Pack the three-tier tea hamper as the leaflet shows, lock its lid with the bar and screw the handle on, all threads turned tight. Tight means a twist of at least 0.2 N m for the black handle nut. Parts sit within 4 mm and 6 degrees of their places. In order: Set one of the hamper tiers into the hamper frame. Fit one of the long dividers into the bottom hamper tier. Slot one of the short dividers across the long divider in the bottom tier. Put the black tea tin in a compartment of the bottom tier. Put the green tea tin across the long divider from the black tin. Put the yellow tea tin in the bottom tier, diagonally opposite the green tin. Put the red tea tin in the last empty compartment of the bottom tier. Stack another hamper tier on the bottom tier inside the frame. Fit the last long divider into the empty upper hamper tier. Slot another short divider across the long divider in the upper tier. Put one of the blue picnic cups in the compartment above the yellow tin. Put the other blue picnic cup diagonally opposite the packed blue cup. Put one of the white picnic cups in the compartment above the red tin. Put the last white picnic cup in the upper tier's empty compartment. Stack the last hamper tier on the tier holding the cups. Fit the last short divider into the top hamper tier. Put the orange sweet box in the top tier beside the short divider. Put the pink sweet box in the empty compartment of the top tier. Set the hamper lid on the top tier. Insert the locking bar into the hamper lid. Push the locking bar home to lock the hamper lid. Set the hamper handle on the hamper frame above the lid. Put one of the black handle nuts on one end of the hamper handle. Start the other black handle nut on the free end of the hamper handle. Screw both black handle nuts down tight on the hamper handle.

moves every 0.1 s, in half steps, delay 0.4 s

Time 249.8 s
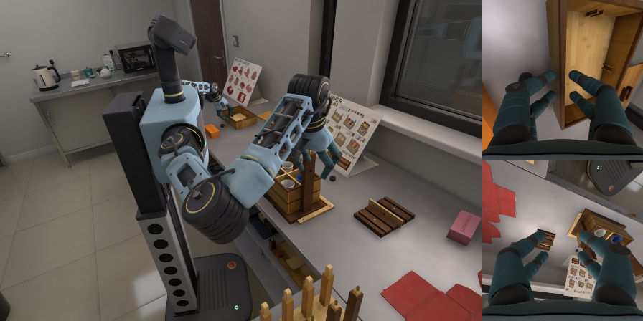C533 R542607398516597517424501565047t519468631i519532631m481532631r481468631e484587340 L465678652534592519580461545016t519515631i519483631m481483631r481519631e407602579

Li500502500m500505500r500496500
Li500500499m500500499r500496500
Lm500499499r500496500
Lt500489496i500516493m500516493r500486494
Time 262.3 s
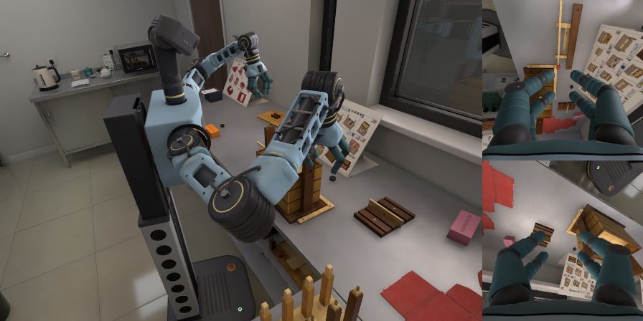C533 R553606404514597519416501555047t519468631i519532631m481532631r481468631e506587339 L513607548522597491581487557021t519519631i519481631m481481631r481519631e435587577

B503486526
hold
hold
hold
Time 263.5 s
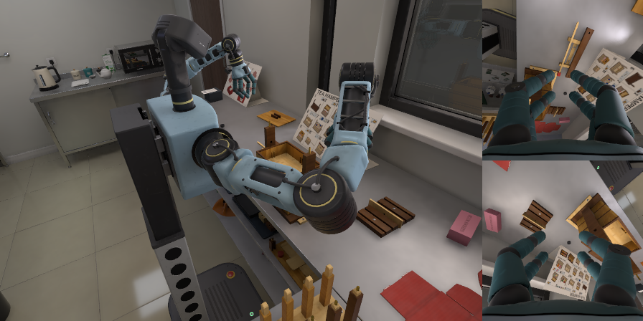C533 R568607416510597522407501536047t519468631i519532631m481532631r481468631e532587342 L500607549524597495568487572021t519519631i519481631m481481631r481519631e419587563

R588622529494624509500i500495500m500495500r500505500
R589624530494626509500t500505499i500496499m500496499r500504499e551518572
R589626530496628509500t500502500i500499500m500499500r500501500e550516582
R589626530498628510500i500499500m500499500r500501500e549526588
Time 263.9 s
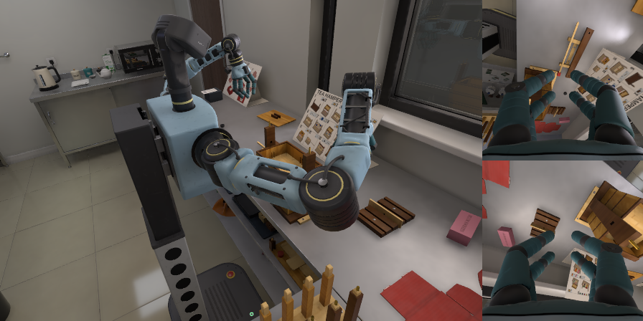C533 R575616418513598515423500564022t519481632i519519631m481520631r481481631e536588345 L500607549524597495568487572021t519519631i519481631m481481631r481519631e419587563

R591626530500628510500t500499500e545534595
R591626530504628509500e541538603
R592626528504628507500
R590624528507626506500
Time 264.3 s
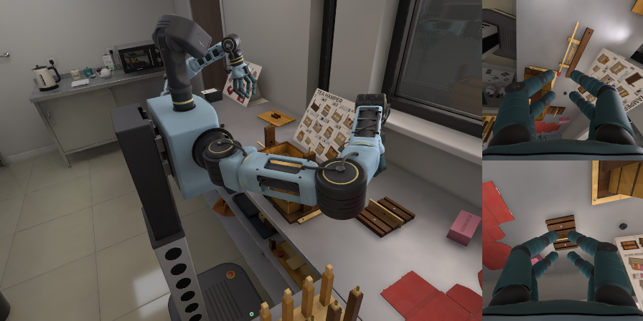C533 R589635422512599502479500598012t519486631i519515631m481515631r481485631e543590356 L500607549524597496568487572021t519519631i519481631m481481631r481519631e419587563

R585620525507618504500
R565606520508592502500
R542586512506564499500
R521554505504536499500
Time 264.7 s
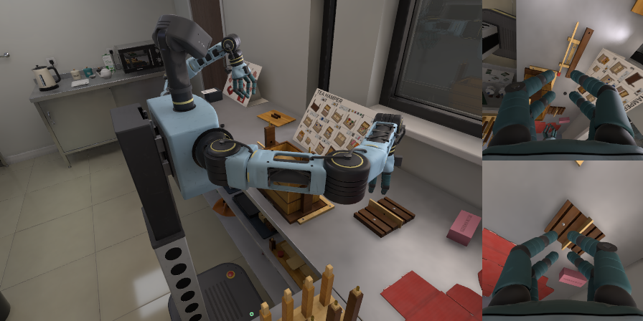C533 R603655427504600497545501589013t519485631i519514631m481515631r481485631e550596371 L500607549524597496568487572021t519519631i519481631m481481631r481519631e419587563

R508528500
hold
hold
hold
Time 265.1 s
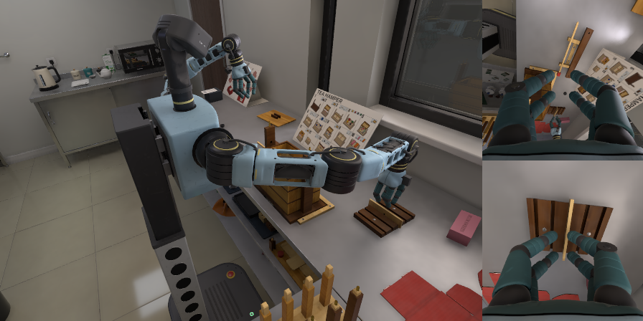C533 R615672431499600499584502554013t519485631i519514631m481515631r481486631e552604388 L500607549524597495568487572021t519519631i519481631m481481631r481519631e419587563

hold
hold
hold
hold
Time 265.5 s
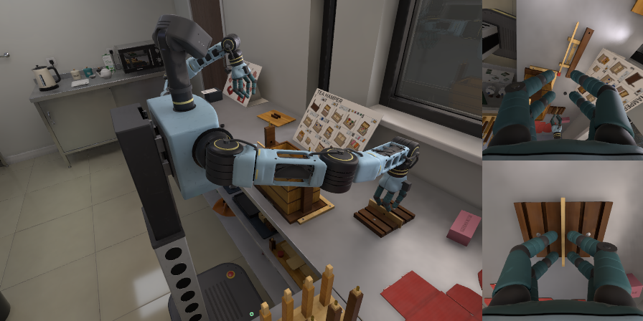C533 R616675431499600500588501547013t519485631i519514631m481515631r481486631e552606391 L500607549524597495568487572021t519519631i519481631m481481631r481519631e419587563

R498498500
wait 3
R496516499t500497500i500504500m500503500r500496500
R496532501
R496542501i500503500r500497500
R496538499
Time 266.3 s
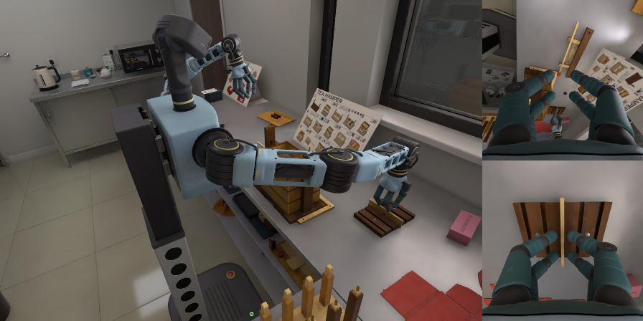C533 R616675431499600500588500547013t519485631i519514631m481515631r481486631e552606391 L500607549524597495568487572021t519519631i519481631m481481631r481519631e419587563

R497526497499500498500
hold
hold
hold
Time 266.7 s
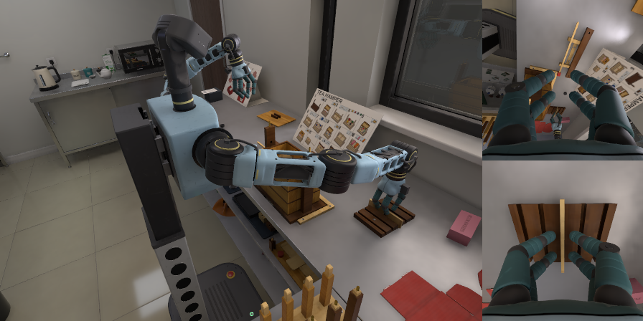C533 R616680431499600500588501547019t519482631i519518631m481517631r481482631e552608393 L500607549524597495568487572021t519519631i519481631m481481631r481519631e419587563

hold
Rt500505500i500495500m500495500r500505500
R498500500
Rt500505500m500495500r500505500
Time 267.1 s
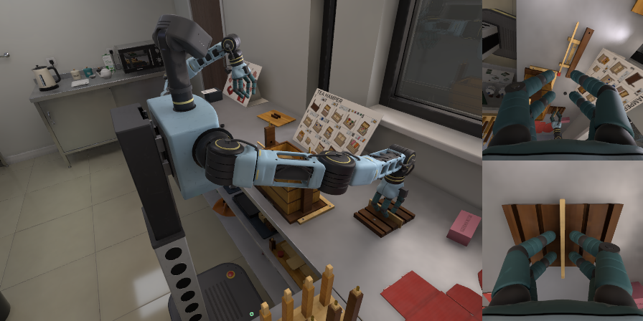C533 R616682431500600499588500547019t519482631i519518631m481518631r481482631e551609393 L500607549524597495568487572021t519519631i519481631m481481631r481519631e419587563

Rt500505500i500495500m500495500r500505500
Rt500505500i500495500m500495500r500505500
Rt500505500m500495500r500505500
Rt500505500i500495500m500495500r500505500
Rt500505498i500493497m500493497r500507497
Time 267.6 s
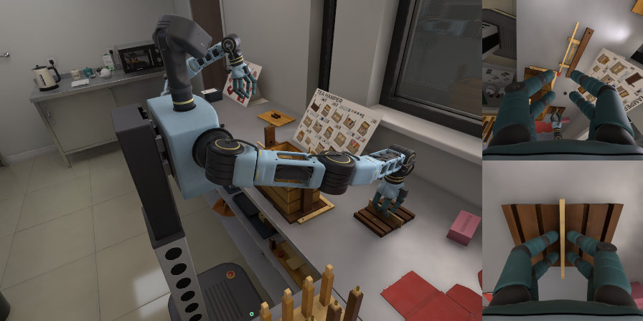C533 R616683431500600499588500547011t519487631i519514631m481514631r481486631e551609393 L500607549524597495568487572021t519519631i519481631m481481631r481519631e419587563

Rt500515492i500477487m500477487r500523487
R499496498t500524484i500465474m500464474r500535474
R497474497t500526482i500462470m500462470r500538470
R497442497r500537471
R497400497i500463471
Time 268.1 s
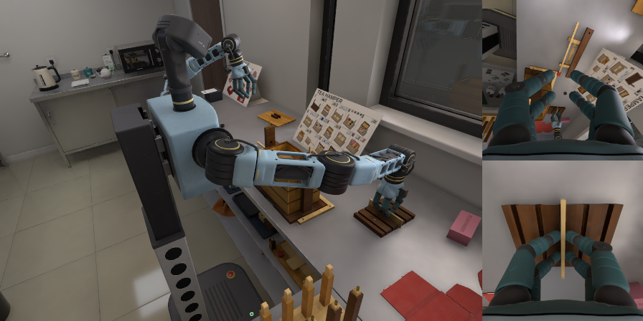C533 R616683431500600499588500547002t519492632i519510631m481509632r481491631e551609394 L500607549524597495568487572021t519519631i519481631m481481631r481519631e419587563

R497364497t500525484e509438471
R496338499e509424480
R494328501502498500500
R481328512502488500500
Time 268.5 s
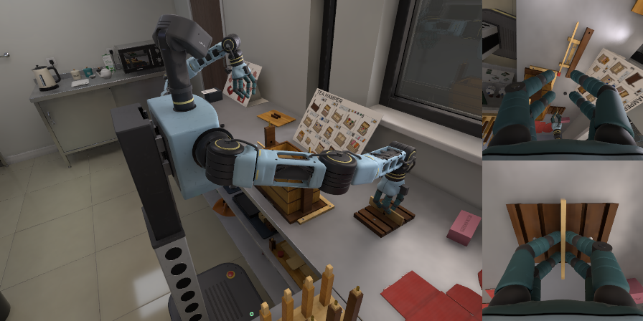C533 R616678431500600499588500547000t519493630i519508630m481508631r481493630e552608392 L500607549524597495568487572021t519519631i519481631m481481631r481519631e419587563

R460338527502474499500
R430370553503448495500
R401406577506426493500
R378446594508408492500e495484476
